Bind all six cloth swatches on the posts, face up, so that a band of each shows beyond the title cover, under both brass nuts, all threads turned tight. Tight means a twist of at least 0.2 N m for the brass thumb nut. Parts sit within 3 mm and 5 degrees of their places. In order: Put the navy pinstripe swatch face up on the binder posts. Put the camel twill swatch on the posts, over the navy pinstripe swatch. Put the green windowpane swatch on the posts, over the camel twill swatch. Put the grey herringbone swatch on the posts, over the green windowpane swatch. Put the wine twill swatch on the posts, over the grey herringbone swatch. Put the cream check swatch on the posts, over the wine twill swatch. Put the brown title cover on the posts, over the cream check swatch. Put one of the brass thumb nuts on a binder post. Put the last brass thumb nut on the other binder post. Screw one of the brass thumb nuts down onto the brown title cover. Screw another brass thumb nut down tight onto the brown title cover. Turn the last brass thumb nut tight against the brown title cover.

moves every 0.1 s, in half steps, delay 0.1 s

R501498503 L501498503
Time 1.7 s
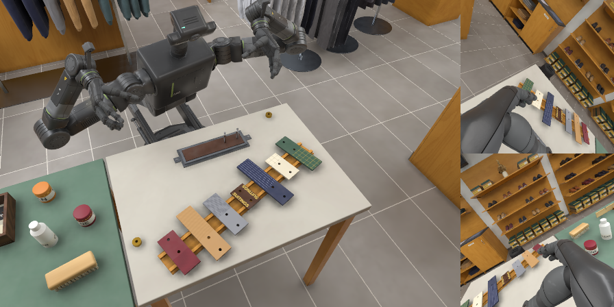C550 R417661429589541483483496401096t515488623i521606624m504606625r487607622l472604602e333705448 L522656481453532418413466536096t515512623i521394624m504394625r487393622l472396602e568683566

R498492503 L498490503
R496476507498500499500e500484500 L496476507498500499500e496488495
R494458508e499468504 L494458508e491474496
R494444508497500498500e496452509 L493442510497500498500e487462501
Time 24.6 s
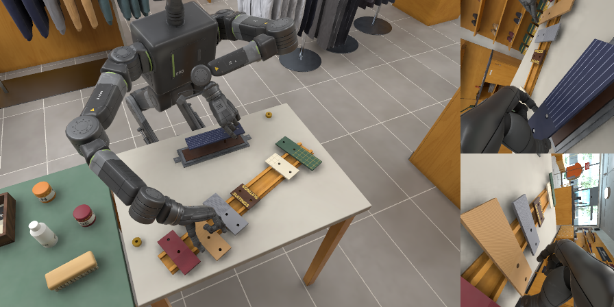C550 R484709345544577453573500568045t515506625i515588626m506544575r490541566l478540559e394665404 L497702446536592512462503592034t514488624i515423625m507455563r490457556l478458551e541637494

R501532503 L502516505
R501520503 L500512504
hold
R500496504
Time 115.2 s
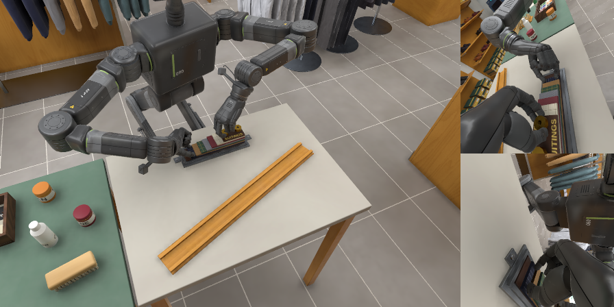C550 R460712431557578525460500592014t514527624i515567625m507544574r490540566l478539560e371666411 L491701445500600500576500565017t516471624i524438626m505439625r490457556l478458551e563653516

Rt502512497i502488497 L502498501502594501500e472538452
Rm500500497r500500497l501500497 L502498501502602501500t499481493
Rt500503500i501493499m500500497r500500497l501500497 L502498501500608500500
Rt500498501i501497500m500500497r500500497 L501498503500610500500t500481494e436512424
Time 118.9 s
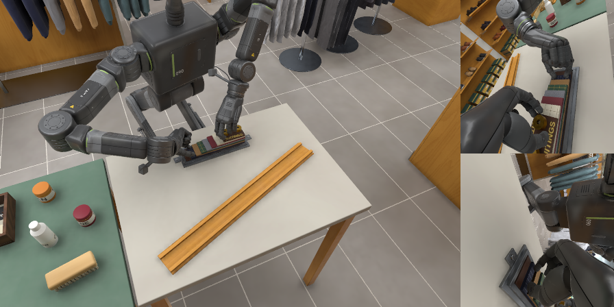C550 R460712431557578525460500592010t514528624i515564625m506543573r491541565l479539558e371666411 L491701445500600500538500592032t515477624i523430626m506429625r490460566l479461559e520594514

L502496501500472500500e416474493
L502498501500472500500e445486497
L502496501498474499500e447488497
L497498501500474500500
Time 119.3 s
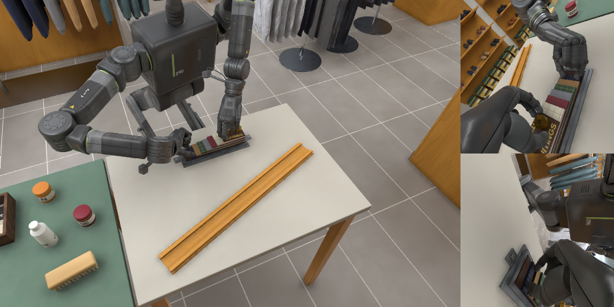C550 R460712431557578525460500592010t514528624i515564625m506543573r491541565l479539558e371666411 L492701445500600500520500598032t515477624i523430626m506429625r490460566l479461559e506590513

L497496503500480500500
L497498501
hold
hold
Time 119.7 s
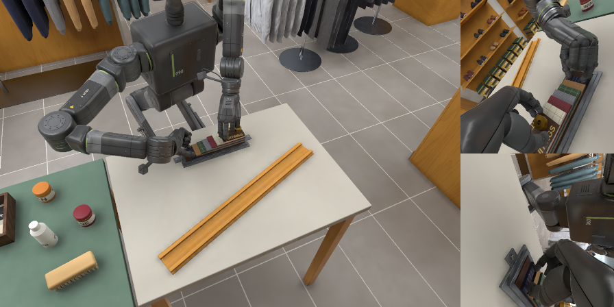C550 R460712431557578525460500592010t514528624i515564625m506543573r491541565l479539558e371666411 L491701445500600500511500599032t515477624i523430626m506429625r490460566l479461559e500589512

hold
Li500502500m500501500
L499500502t500494500i500506500m500507500
Lt500490500m500507500
Li500506500
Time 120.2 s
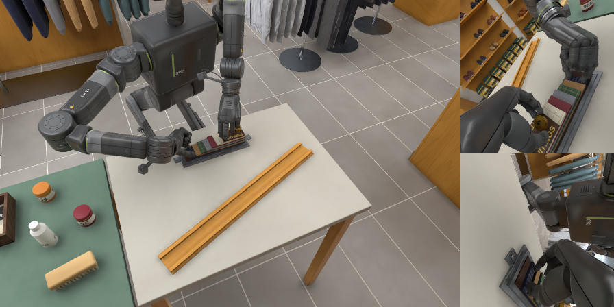C550 R460712431557578525460500592010t514528624i515564625m506543573r491541565l479539558e371666411 L491701444500600500511500599023t515472624i523434626m506434625r490460566l479461559e500589512

Lt500499500i500505500m500505500
Lt501491497i499506498m500506498r500500499l500500499
Lt502479493i499510496m499511495r500500497l500500498
Lt503475491i498511496m499512494l501500497
L501498503500508500500t502480493i499508497m499510495r500500497
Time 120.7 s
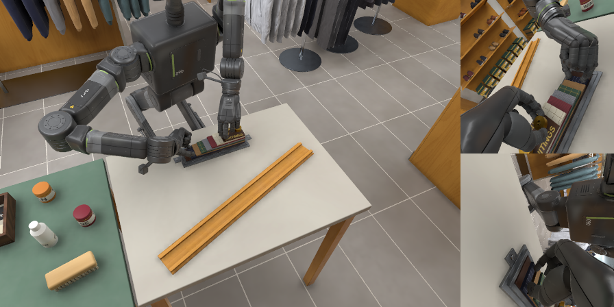C550 R460712431557578525460500592010t514528624i515564625m506543573r491541565l479539558e371666411 L491701444500600500511500599018t515470624i524438625m506436625r490460564l479461558e500589512

L499498502502542501500t502479493i499509497m500511495r500500497l501499497
L497500501501582503500
L500502500501602503500m500511496r500500497l500500498e755626517
L505502498499602502500t503474490i498509497m499513495r500500497l500500498
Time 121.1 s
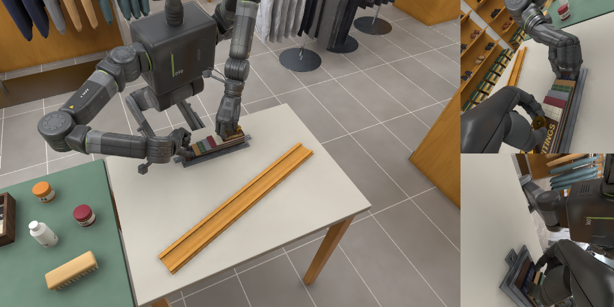C550 R459712431557578525460500592010t514528624i515564625m506543573r491541565l479539558e371666411 L490701445500600501539499592017t515470624i524440624m506437625r490460561l479460555e521595513

L505502498497604501500t502471488i498511496m499514494l500500498e654682495
L507500499497608501500t501470488r500499498l500499498e589658474
L504500500499610502500i497513495
L503502499501610503500t499472489i497514495m500515494r499499499l500499499e491590438
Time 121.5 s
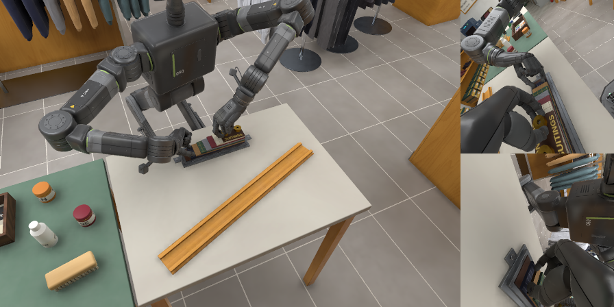C550 R460712431557578525460500592011t514528624i515565625m506543573r491541565l479539558e371666411 L492701445501600500594499534016t518468624i525438625m506437625r491459558l479460552e555633510

L500500500499608502500t498474489r499499499l500499499
L500500500500610500500t498475490m499515494e452564424
L500502500500610500500t498476491i497513496m499515494r500499499l500499499
L500502500500612500500t498477491m499515494r500499499e427530426
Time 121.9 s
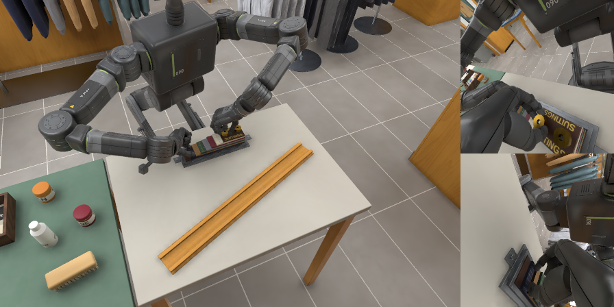C550 R460712431557578525460500592011t514528624i515565625m506543573r491541565l479539558e371666411 L492701445500600500592500461016t517468624i525438625m506436625r490458557l478459551e547646496

L497500501501612498500t498478492i497512496m500514494r500498499
L497500501501610498500t498479492i498512496e422518442
L497502501501610498500
L497500501500610500500t499479492i498511496m499513494e434494462
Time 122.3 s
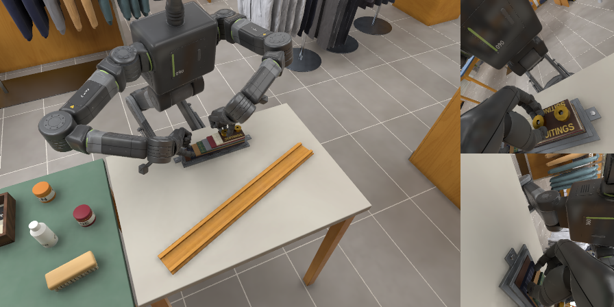C550 R460712431557578525460500592011t514528624i515566625m506543573r491541565l479539558e371666411 L492701444499600500539500408017t515469624i524438625m506436626r490457556l478458551e533649485

L497500501499610497500i498510497e439460475
L497500503499606497500t501478492e448444485
L497500503501572498500t501476491i498510497m500514494
Lt501475490i498511496m500514494
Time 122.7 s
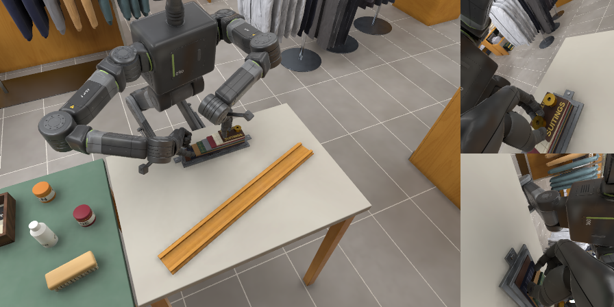C550 R460712431557578525460500592011t514528624i515566625m506543573r491541565l479539558e371666411 L492701444500600500468500405017t515469624i523439625m506436625r490457556l478458551e524641482

hold
hold
L498500504500500500500t500486496i499506498m500508497
L498500504500494500500t500499500i500501500m500501500
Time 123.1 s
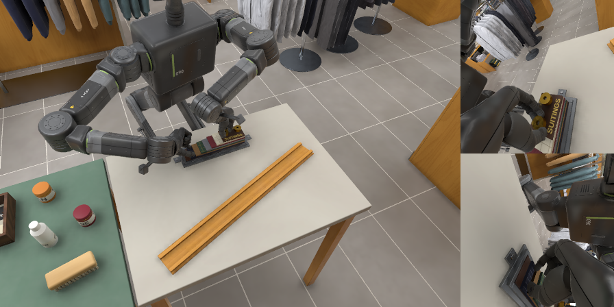C550 R460712431557578525460500592011t514528624i515566625m506543573r491541565l479539558e371666411 L492701444500600501462500408017t515470624i523439625m506436625r490457556l478458551e523641482

L498500504500458500500t500501500i500499500m500499500
L497500503498418499500t500501500i500498500m500498500e530540506
L497500503500394500500t501501500i500497500m500498500
L499500502500388500500t501502500i500497500m500498500
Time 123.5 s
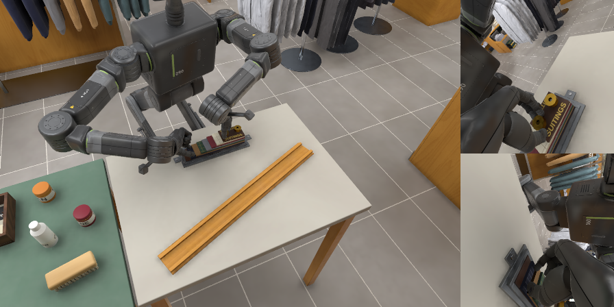C550 R460712431557578525460500592011t514528624i515566625m506543573r491541565l479539558e371666411 L492702444500600500508500400022t514472624i524436625m506434625r490457556l478458551e529647483

L499496502500390500500t501505500i500494500m500495500r500501502l500501501e561508536
L498496504500390500500i500493500r500502506l501502505
L500496504500390500500t500503500i500495500m500498500r500502504l500502504e574494557
L501498503499390502500i500499500r500503504l501502504
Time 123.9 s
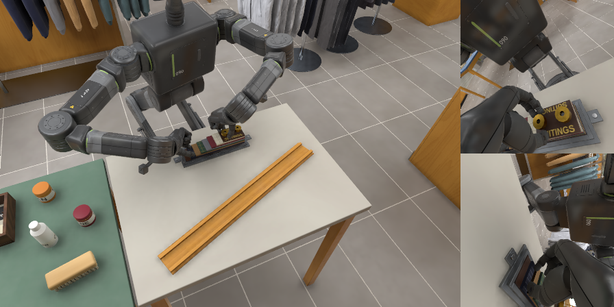C550 R460712431557578525460500592011t514528624i515566625m506543573r491541565l479539558e371666411 L492702444501600501575500434032t515477624i524429625m506429625r490459560l478460554e542648492

L501498503499390502500r500502504l500501504e572482571
L499498502500390500500l501501504
L501498503498390499500l500500503e553454576
L501498503498392499500r500500502
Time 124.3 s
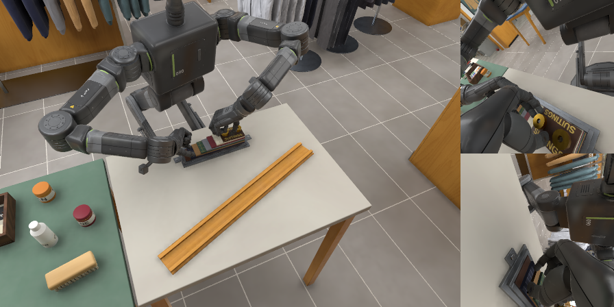C550 R460712431557578525460500592011t514528624i515566625m506543573r491541565l479539558e371666411 L492702444501600501600499506032t515477624i524430625m506430625r490461564l479461559e555643507

L500498504498398499500e513416557
L498498504499402502500r500499501
L499496502497412501500r500499501e451370525
L497498503500422500500
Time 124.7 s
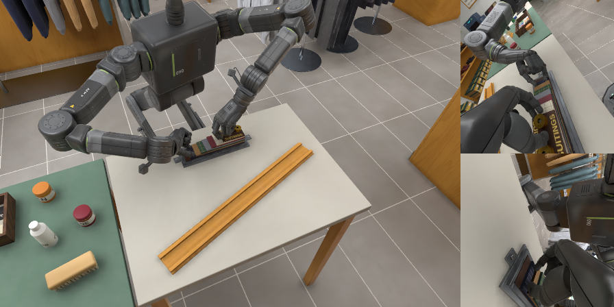C550 R460712431557578525460500592011t514528624i515566625m506543573r491541565l479539558e371666411 L492702444500600500573500568032t515477624i524430625m506430625r490460566l478461559e553623516

L497498503500428500500
L499496502500446500500
L504496502498472499500
hold
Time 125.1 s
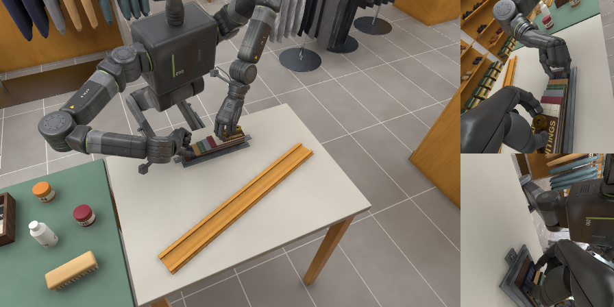C550 R460712431557578525460500592011t514528624i515566625m506543573r491541565l479539558e371666411 L491702444500600500544499590032t515477624i524430625m506430625r490460566l478461559e529598514

hold
hold
Lt500497500i500503500m500504500
Lt500492500i500508500m500505500
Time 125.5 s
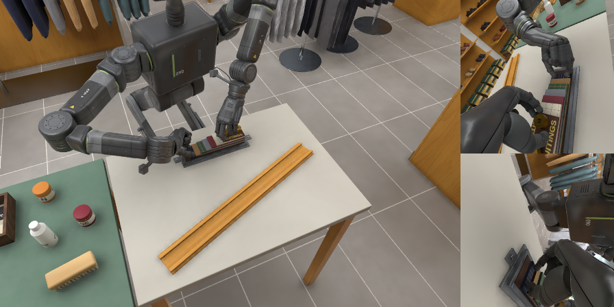C550 R460712431557578525460500592011t514528624i515566625m506543573r491541565l479539558e371666411 L492702444500600500544500590031t515476624i524430625m506430625r490460566l478461559e528598514

Lt500491500i500504500m500505500
Lt500496500i500505500m500505500
L499500502t500502500i499500500m500505500
L499500502500504500500t501490497i499506498m500504498r500500499l501500499
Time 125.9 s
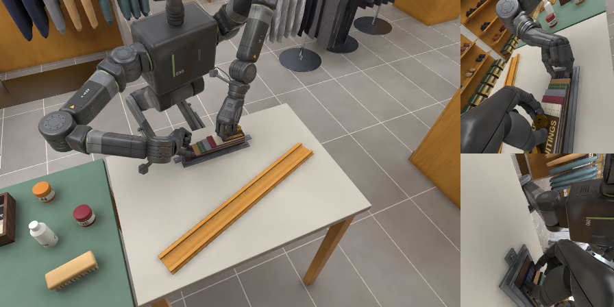C550 R460712431557578525460500592011t514528624i515566625m506543573r491541565l479539558e371666411 L492702444500600500544500590022t515472625i524435626m506436626r490460566l478461559e528598514

L497500503502528501500t503477492i498511496m500508495r500500497l501500497e601572507
L499500502502554501500t504468488i498515495m500512494
L504498502499570502500m500511495r500500497e651668511
L504496502499580502500r500500497l501499498
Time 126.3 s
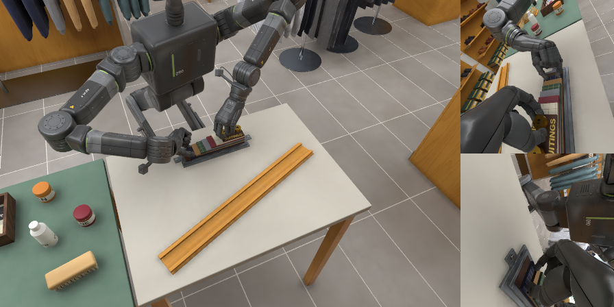C550 R460712431557579525460500592011t514528624i515566625m506543573r491541565l479539558e371666411 L492702444500600501564499577017t515469624i523436625m506438624r490460563l479461557e545611515

L499496502499588502500t502472488i498516494l501499498e550632479
L499498502499596502500r500500497l500499498
L499498502499606502500t502473489r500500497l500500498e483578441
L501498503500610500500
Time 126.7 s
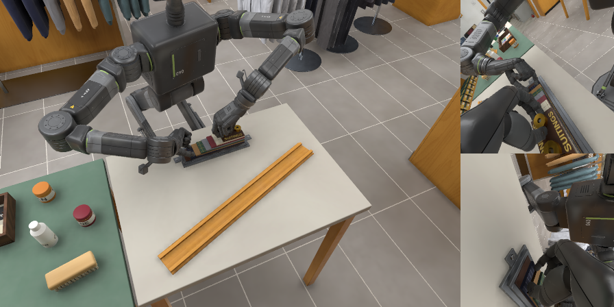C550 R460712431557578525460500592011t514528624i515566625m506543573r491541565l479539558e371666411 L492702444500600501599500515017t516468624i524435625m506438624r490460560l479460554e557643509

L501498503500610500500i498516495r500499497l500499498e446538426
L500498504500610500500
L502498505500612500500t502474490l500499498e425514425
L502498505500610500500
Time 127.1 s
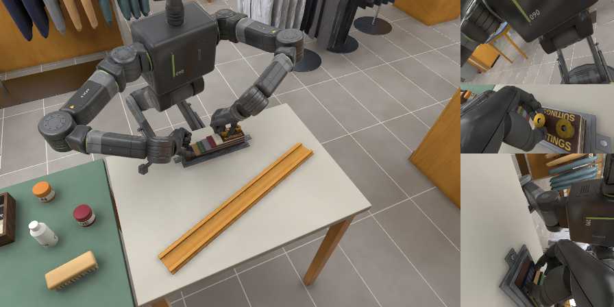C550 R460712431557578525460500592011t514528624i515566625m506543573r491541565l479539558e371666411 L491702444499600500581501442017t515468624i524436625m506437625r490459557l479459552e545649494

L505498504499610497500t502476490i497515495m499511495r499499499l500499499e422498442
L505498504499610497500
L505496504501610498500t503476491r499498499e432488461
L503498503500610500500e440468473
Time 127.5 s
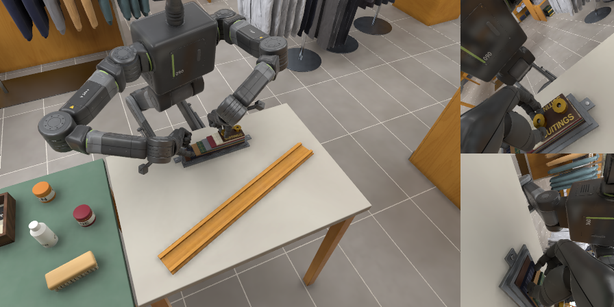C550 R460712431557578525460500592011t514528624i515566625m506543573r491541565l479539558e371666411 L491702444499600500517500402017t514469624i523436625m505437625r490458556l478458551e530649484

L503498503500608500500t504475490e448446485
L505496504499584497500
L506496502501544498500
hold
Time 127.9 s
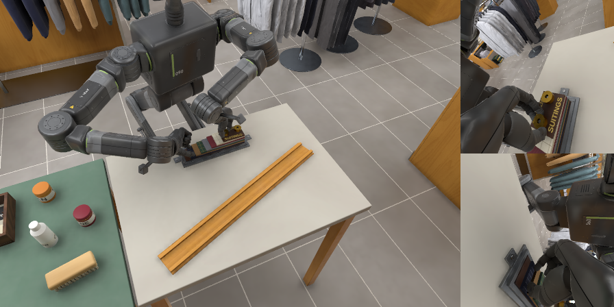C550 R460712431557578525460500592011t514528624i515566625m506543573r491541565l479539558e371666411 L491702444500600501461501408017t514469624i523436625m505438624r490457556l478458551e523642481

hold
L505496504498498499500
hold
hold
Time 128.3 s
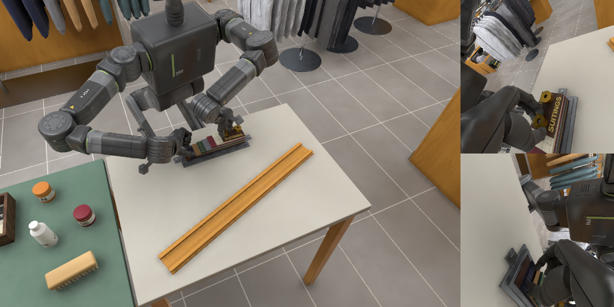C550 R460712431557578525460500592011t514528624i515566625m506543573r491541565l479539558e371666411 L491702444500600501461501408017t514469624i523436625m505438624r490457556l478458551e523642482

Lt503481494i499510497m500507497
L504496502498492499500t501494498i500503499m500502499
L504496502498456499500t500501500i500499500m500499500
L504498502498416499500t500501500i500498500m500499500e530536506
L504498502500392500500t501501500i500498500m500499500
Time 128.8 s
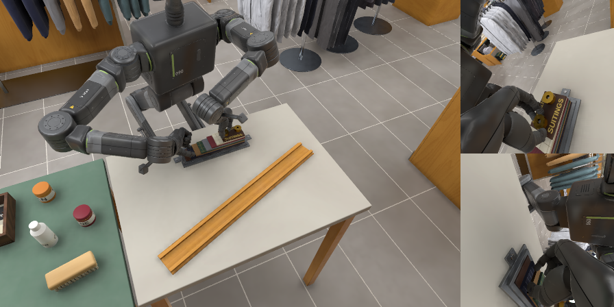C550 R460712431557578525460500592011t514528624i515566625m506543573r491541565l479539558e371666411 L491702444500600500488500401022t513472624i524435625m505435625r490457556l478458551e526645482

L503498503500388500500t501501500i500497500m500499500
L501498503500388500500t501505500i500495500m500496500r500501502l500501501e565512538
L501498503499388502500i500497500m500495499r500502504l501502503
L501498503499388502500i500498500m501496500r500501503l501502506e577498556
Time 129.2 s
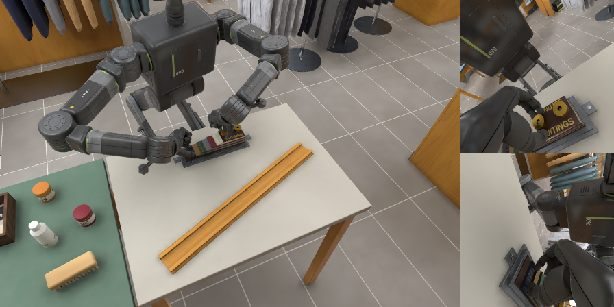C550 R460712431557578525460500592011t514528624i515566625m506543573r491541565l479539558e371666411 L492702444501600500561500421029t514475624i524430625m505431625r490458558l478459552e539649489

L498498504499390502500r500501506l500501503
L499498502500388500500e572480571
L499498502498388499500r500501505l500500502
L501498503498390499500e552458573
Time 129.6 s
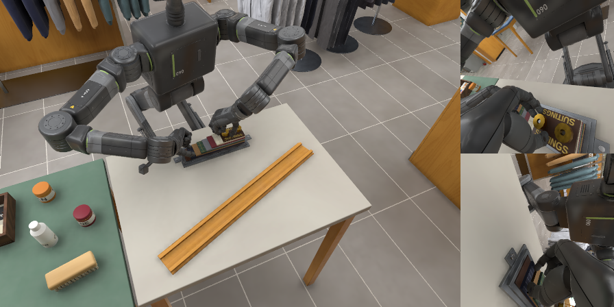C550 R460712431557578525460500592011t514528624i515566625m506543573r491541565l479539558e371666411 L492702444501600501599499486032t514477624i524430625m506429625r490460564l478460556e553645503

L498496504497390501500r500500502
L498496504497394501500l500500502e518420562
L498498504497400501500r500500501e488394545
L499498502499412502500e451366525
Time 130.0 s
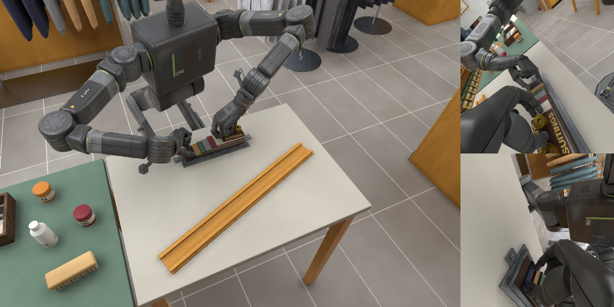C550 R460712431557578525460500592012t514528624i515566625m506543573r491541565l479539558e371666411 L492702444501600501583499556032t514477624i524430625m506429625r490460566l478460558e556630515

L497496503499422502500l501500501
L497498503499428502500
L500498504500446500500l501501501
L504496502500472500500
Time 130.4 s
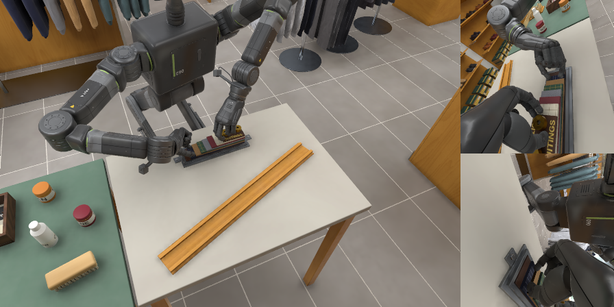C550 R460712431557578525460500592012t514528624i515566625m506543573r491541565l479539558e371666411 L491702445500600501547499588032t514477624i524430625m506429625r490460566l479460559e532601514

hold
hold
hold
Lt501498500i500503500m500503500
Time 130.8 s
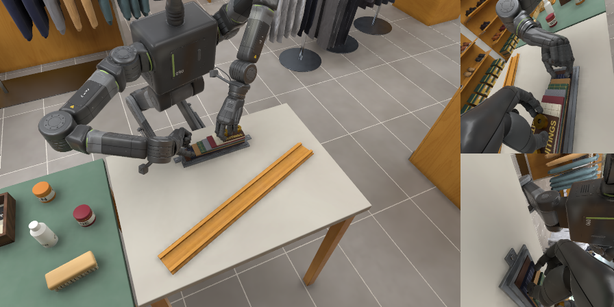C550 R460712431557578525460500592012t514528624i515566625m506543573r491541565l479539558e371666411 L492702444500600501544499590032t514477624i524430625m506429625r490460566l479461560e529599514

Lt501492500i500505500m500509500
L499500502t500490500i500505500m500505500
Lt500497500i500505500m500505500
Lt500502500i500505500m500504500
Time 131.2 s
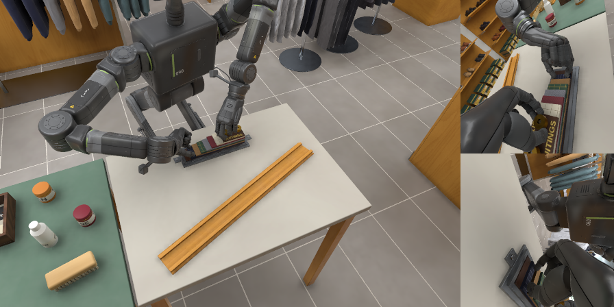C550 R460712431557578525460500592012t514528624i515566625m506543573r491541565l479539558e371666411 L492702444500600501544499590021t515471625i524435626m506436625r490460566l479461560e529598514

L499498502500504500500t501495498i500503499m500503499
L497500503500528500500t502482495i499507498m499507497r500500497l500500498e594566509
L499500502500554500500t503470489i498511495m499511494
L504498502499568502500t504468487i498513495m499512494r500500497l501500497e647664511
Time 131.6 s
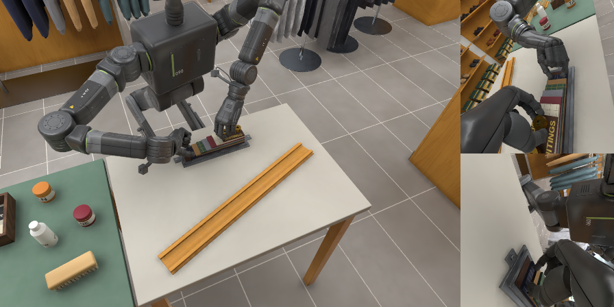C550 R459712431557578525460500592012t514528624i515566625m506543573r491541565l479539558e371666411 L491702444501600501559499581018t515471624i524437625m506439624r490460564l479461558e545611515

R501506503 L504496502499578502500r500500497l501499497
L500496500499586502500t502471489i497515495m500512495r500500497e550630479
L500496500499594502500i497516495r500500497l501500498
L500496500499604502500r500500497l500500498e488584445
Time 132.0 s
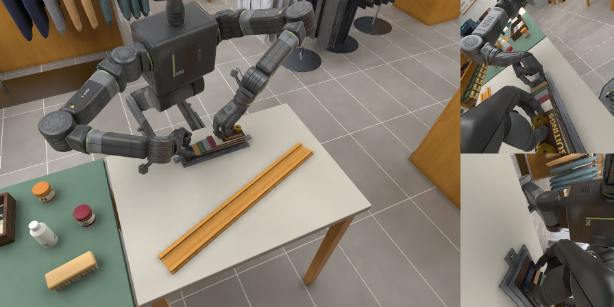C550 R460712431557578525460500592012t514528624i515566625m506543573r491541565l479539558e371666411 L492702444501600501594499535017t517468624i524435625m505438625r490460561l479460555e558638512

L499498502499610502500t500473489l500500498
L499498502500612500500t499478491i497515495m500511495r500499497l500500498e447542424
L499498502500612500500t498485495i498511497m500508497l500499498
L501498503500610500500r500499498e425512425
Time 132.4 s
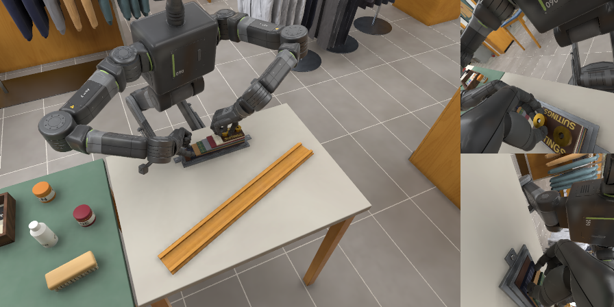C550 R460712431557578525460500592012t514528624i515566625m506543573r491541565l479539558e371666411 L492702444500600500592500460017t516468624i524435625m505438625r490460558l479460553e549649498

L501498503500610500500t499485495m501507497r500499499l500499499
L500498504499610497500t499482494i498512496m501509496r500499499l500499499e422498442
L500498504501610498500
L503498503501610498500t501479493i498512496m500510496r499499499e432490461
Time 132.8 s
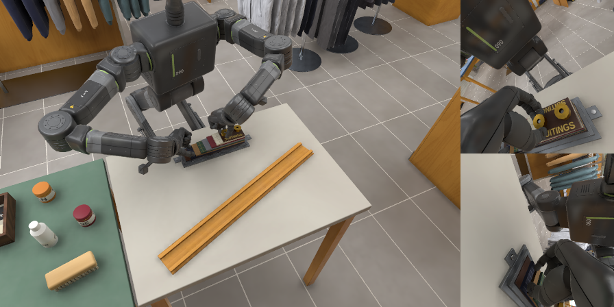C550 R460712431557578525460500592012t514528624i515566625m506543573r491541565l479539558e371666411 L491702444500600500537500407018t514469624i524436625m506437625r490459557l478459551e534650486

L503498503500608500500t502478492m499511495r499498499e442468474
L503496503498610499500t503477492i498512496e449448483
L503496503500588500500t504476491i498513496m499512495e463454491
L503496503503546499500t504473489i498514495m500513494
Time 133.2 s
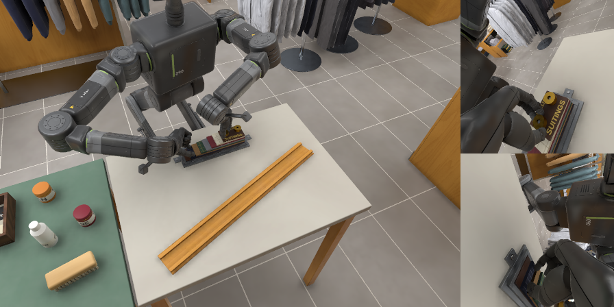C550 R460712431557578525460500592012t514528624i515566625m506543573r491541565l479539558e371666411 L491702444500600500467500406017t513469624i524436625m505438625r490457556l478458551e524642482

hold
Lt504473490
Lt504474490i497513496m500512495
Lt503480493i498509497m500509496
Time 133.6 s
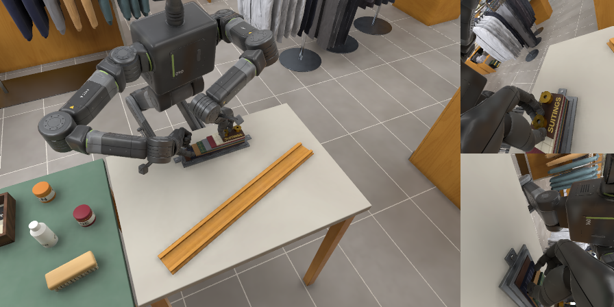C550 R460712431557578525460500592012t514528624i515566625m506543573r491541565l479539558e371666411 L491702444500600501461501408017t514470624i524437625m506438625r490457556l478458551e523641481

Lt501493498i499503499m500503499
L504498502497492501500t500501500i501500500m500499500
L502498501497456501500i500499500
L502498501497416501500t500501500i500498500m500498500e534542507
L502498501500392500500t501501500i500497500m500498500
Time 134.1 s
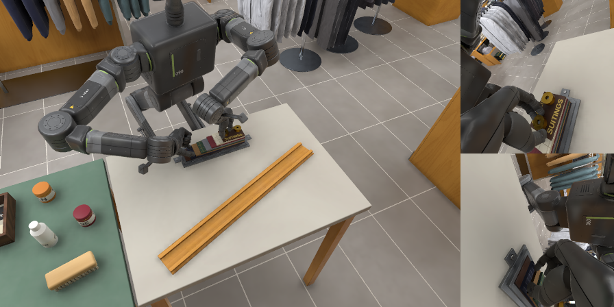C550 R460712431557578525460500592012t514528624i515566625m506543573r491541565l479539558e371666411 L492702444500600500488500401022t513472624i524435625m506435626r490457556l478458551e526644482

L501500503502388501500t501505500i500494500m500495500r500501501l500501501
L499498502500390500500t501505500i500496500m500495499r500501502l500500503e563512537
L499498502499390502500t501504500m500495499r500502506l500501503
L501498503499390502500i499499500m500498500r500501504l501502506e575496555
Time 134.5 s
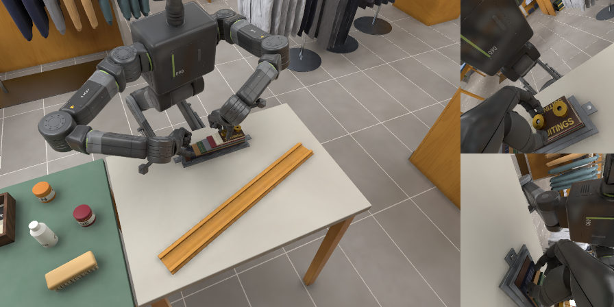C550 R460712431557578525460500592012t514528624i515566625m506543573r491541565l479539558e371666411 L492702444501600500561500421032t514477624i524431625m506429625r490458558l478459553e538649489

L501498503499390502500t501500500r501503504
L501496503500390500500m500501500r501502504l500500503e572482571
L499498502497390501500m500501500r500501503l501500502
L499498502497390501500e552458573
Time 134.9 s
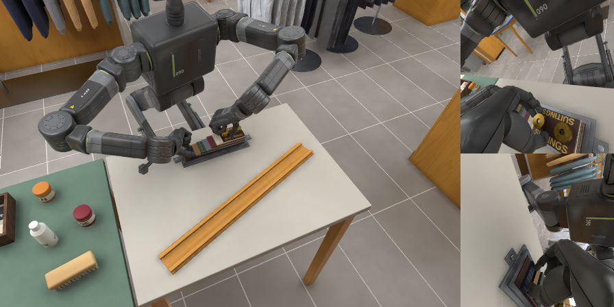C550 R460712431557578525460500592012t514528624i515566625m506543573r491541565l479539558e371666411 L492702444501600501599499486032t515477624i524430625m506429625r490461564l478460558e553646503

L498496504497392501500r500499501
L498496504499396502500r500499501l500500501e516416561
L498498504499400502500r500499501
L499498502498410499500r500500501
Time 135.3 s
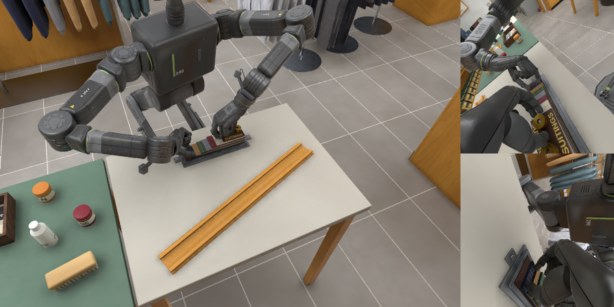C550 R460712431557578525460500592012t514528624i515566625m506543573r491541565l479539558e371666411 L492702444500600501583499556032t515477624i524430625m506430625r490460565l479461559e556630515

L497498503498422499500r500500501e413354507
L497498503500430500500
L501498503499446502500
L504496502499470502500
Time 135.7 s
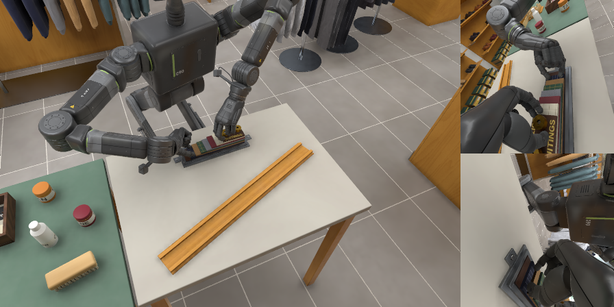C550 R459712431557578525460500592012t514528624i515566625m506543573r491541565l479539558e371666411 L491702444500600500548499588032t515477624i524430625m506430625r490460566l479461560e533601514

hold
hold
hold
Lt500498500i500502500m500503500
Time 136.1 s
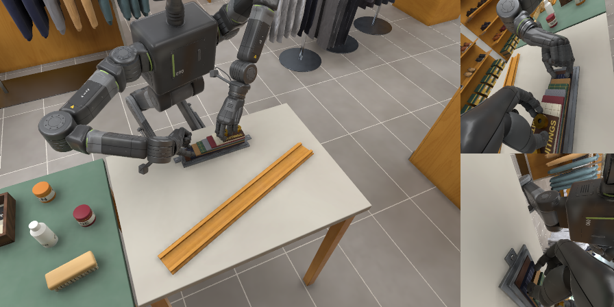C550 R460712431557578525460500592012t514528624i515566625m506543573r491541565l479539558e371666411 L492702444499600500543500590032t515477624i524430625m506430625r490460566l479461560e529599514

L499500502t500492500i500508500m500508500
L499500502t500497500i500501500m500501500
Lt501487497i499505499m500505498r500500498l500500498
Lt500497500i500499500m500504500r499500500l501500500
